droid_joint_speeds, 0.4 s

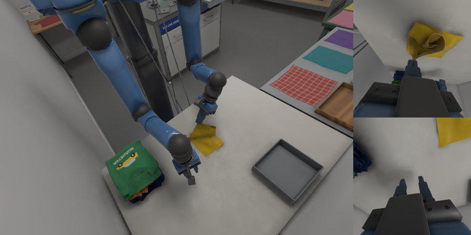R joints 0 13 101 2 -110 -166, 519 -209 84, 7 4 -100, 24 97 5, 35. L joints -22 -4 120 29 -105 116, 360 -10 102, -5 -48 -87, 99 -11 0, 1. Torso joints 691. Base. Camera 760 -329 796, -56 28 -78, 61 77 -16

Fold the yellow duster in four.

[-0.30, -0.10, 0.05, 0.00, -0.02, 0.16, 0.66, 0.20, -0.23, 0.08, 0.25, 0.14, -0.19, 0.99, 0.000, 0.000, 0.000, 0.000]
